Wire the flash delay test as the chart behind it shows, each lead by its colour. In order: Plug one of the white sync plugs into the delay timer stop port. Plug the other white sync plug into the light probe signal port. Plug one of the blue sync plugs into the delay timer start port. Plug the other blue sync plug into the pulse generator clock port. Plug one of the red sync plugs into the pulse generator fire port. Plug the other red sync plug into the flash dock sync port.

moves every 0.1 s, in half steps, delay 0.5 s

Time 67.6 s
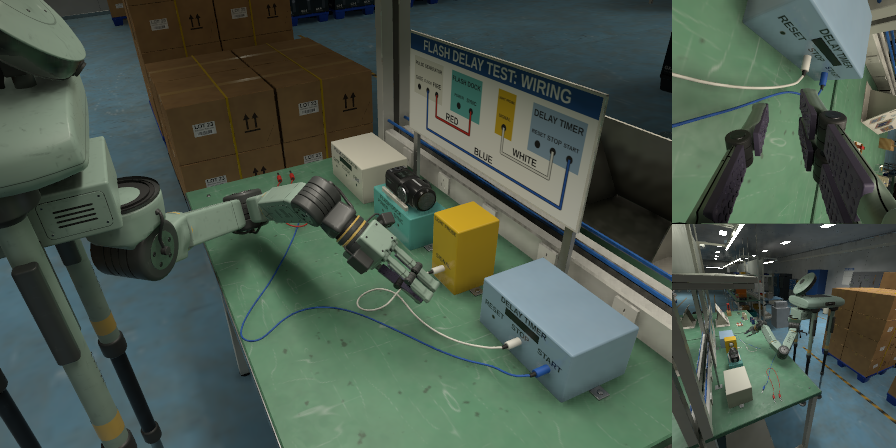C533 R528652425572560466542423452027e436656511

B497516500
R499500503 B495525500
B493532500
B493535500
B493535500
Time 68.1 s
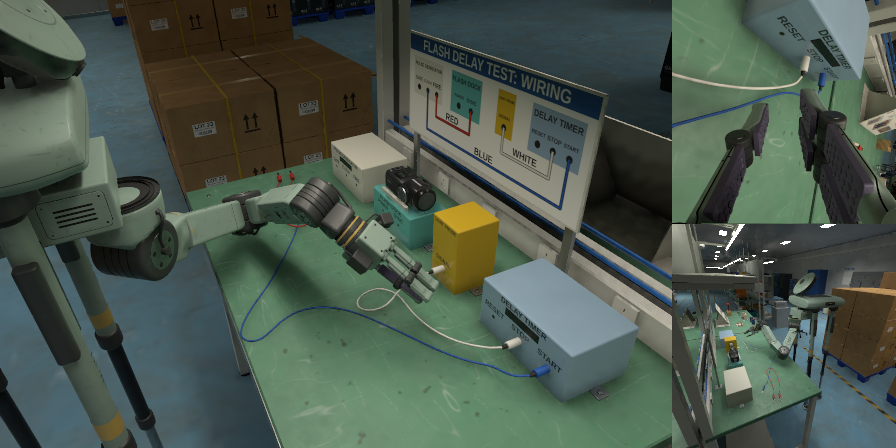C533 R528652425573560466542422453027e436656512

B493533500
B494530500
B495525500
B496517500
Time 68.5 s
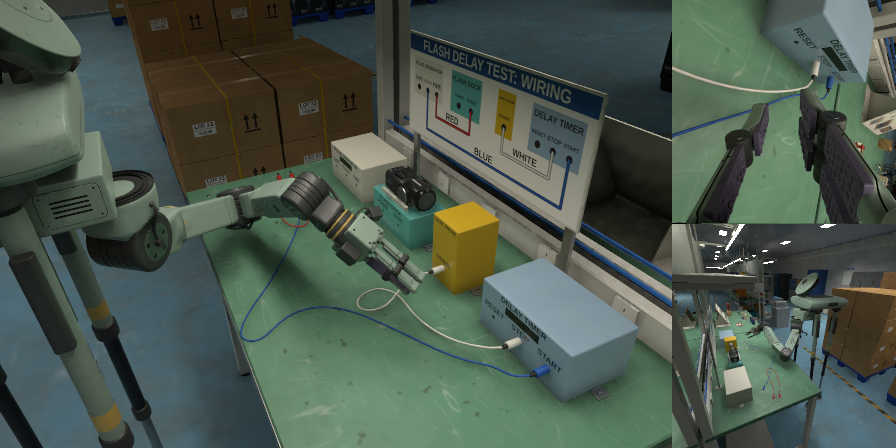C533 R522652434573560466542422453027e430656520

B498509500
hold
hold
hold
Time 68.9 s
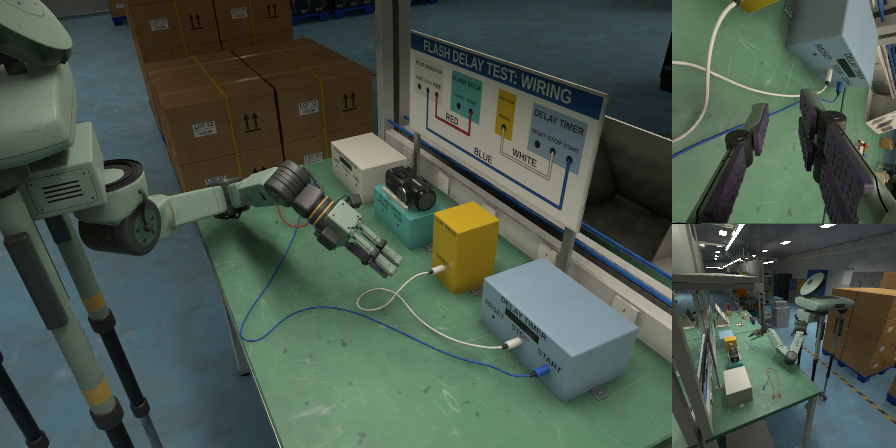C533 R513652446573560466541422453027e421656533

hold
hold
hold
R498500512498498501500
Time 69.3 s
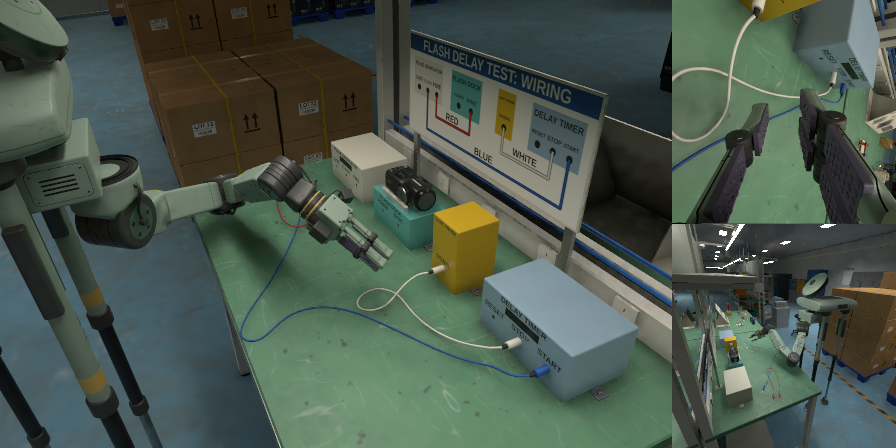C533 R510652450573560466541422453027e418656537

R494500528498496501500
R487500553498494501500
R483500576499492503500
R480500594503488501500
R477500604504486500500
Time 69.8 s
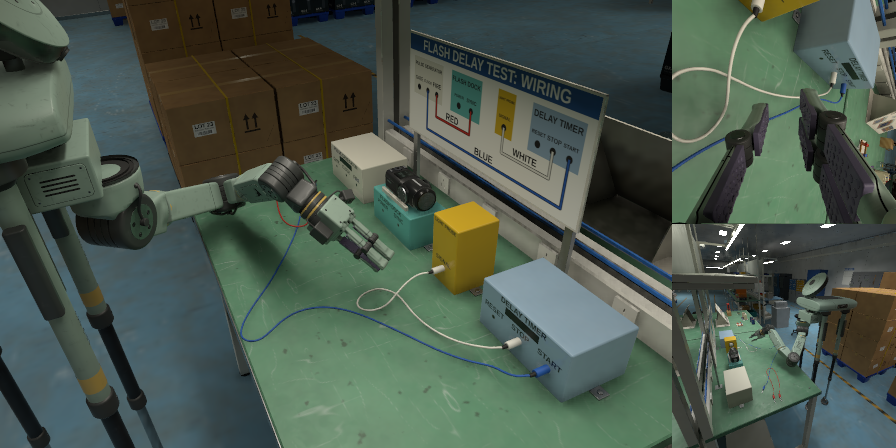C533 R510652450573560466542422453027e419656537

R475500605506486500500e415502513
R474500607510486498500e417498508
R472500606512484497500e422498504
R471500609514482498500
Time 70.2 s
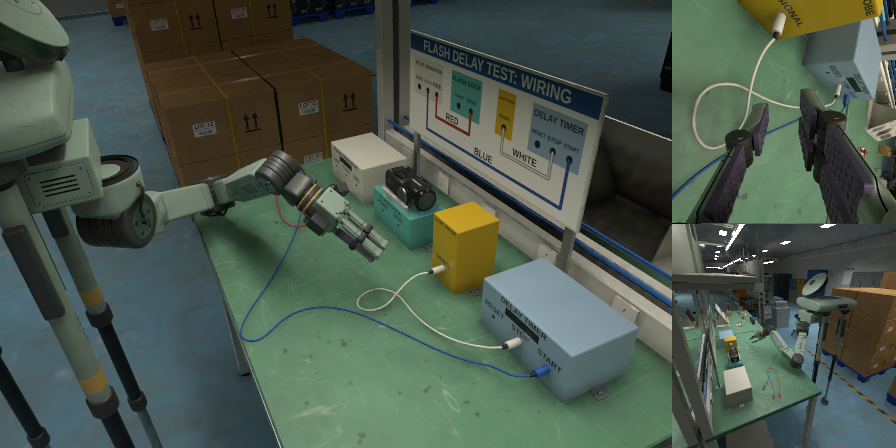C533 R508652461574560468544422456027e409658539

R471500604512484502500
R472498606507486508500
R471498609503488514500
R469498605499490520500
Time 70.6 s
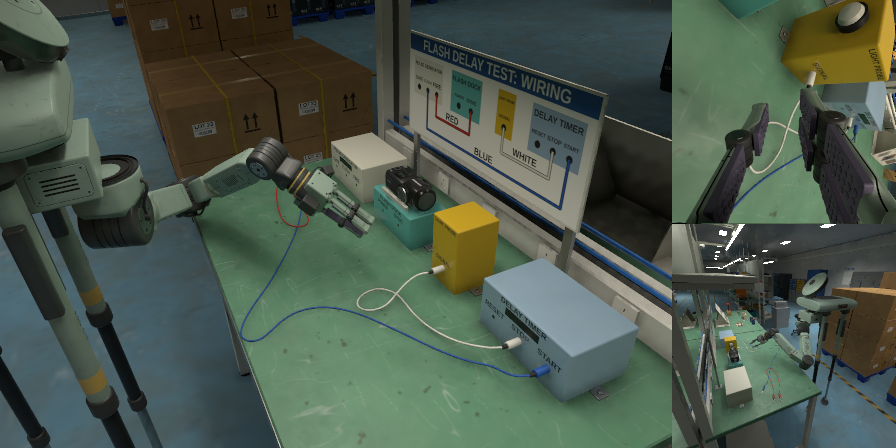C533 R503652484577560479548424457027e390659542

R467498604499490524500
R467498604502488525500
R465498605503488529500
R466498602504488531500
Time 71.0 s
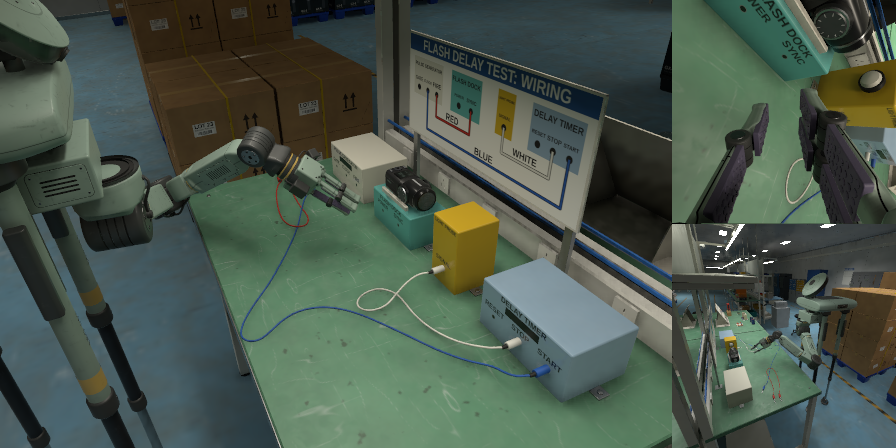C533 R496652509578563494554428457027e375658542

R467504595505486533500
R468514591503486535500
R469524584503488535500
R471530578505490535500
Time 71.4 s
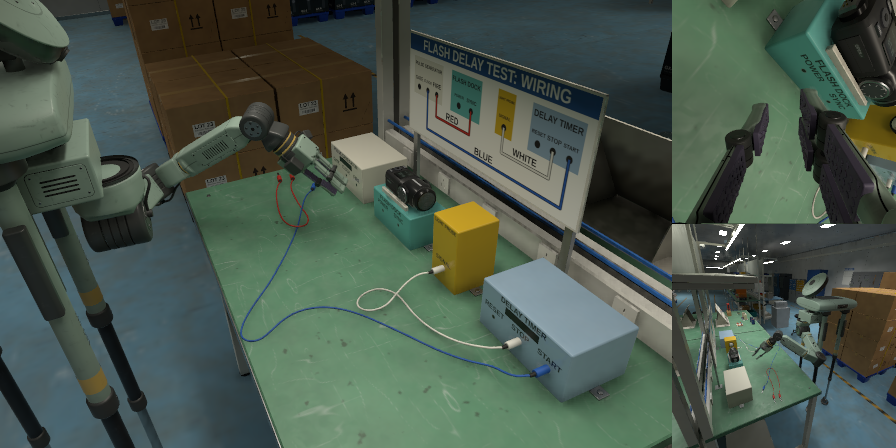C533 R489652532567574499569438462027e370649544

R472534576504490537500
R475536571502490536500
R477536565498490533500
R480534558495490530500
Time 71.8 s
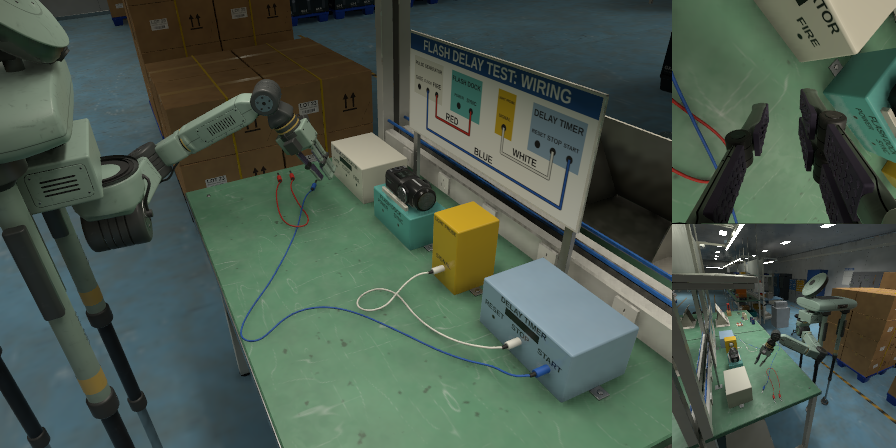C533 R482653554546589506585458468027e371636547

R484528545492492523500
R490520530492494516500
R495510515495496509500
hold
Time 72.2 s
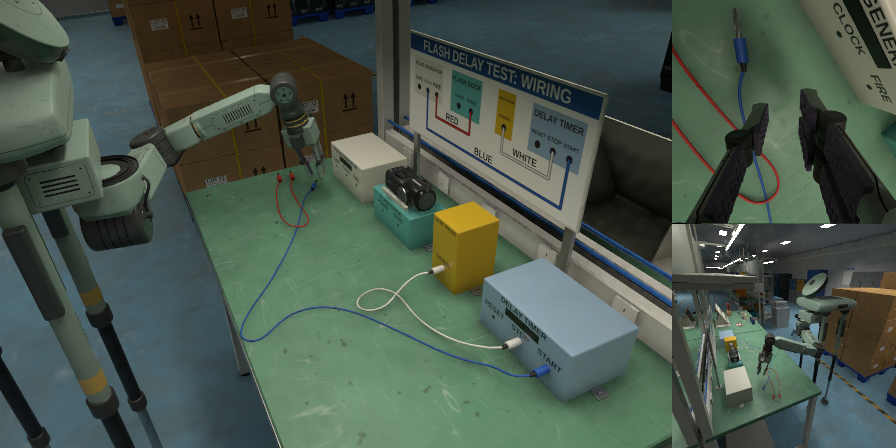C533 R476660570520597510595483474027e378627548

hold
hold
R500508500
R500516500
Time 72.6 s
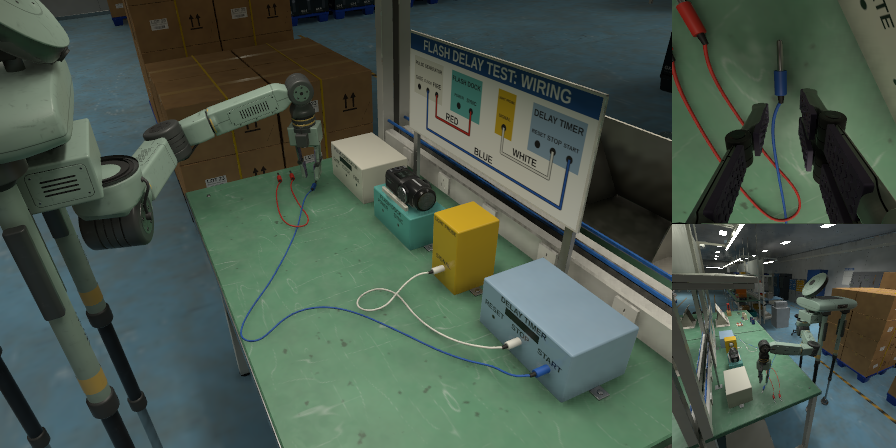C533 R472666581501600504598500480027e388624549

R500530500500498500500
R500540500
R500540500
R502534499
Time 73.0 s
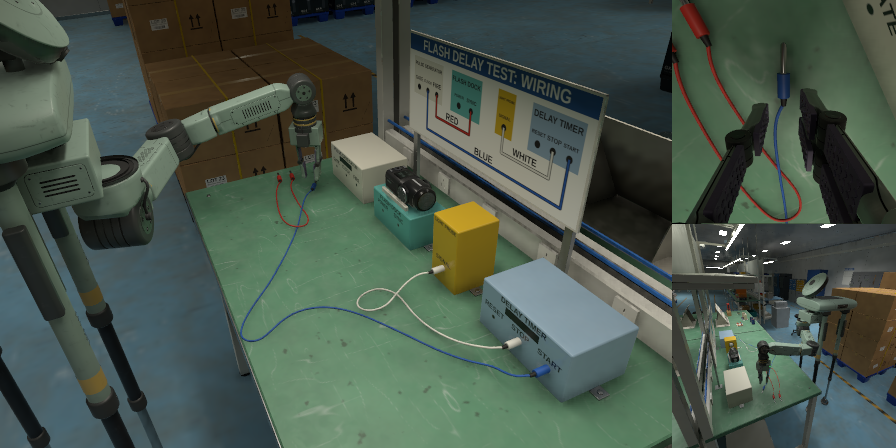C533 R472666581501600504598500481027e388624549

R500522500
R500510500
hold
hold
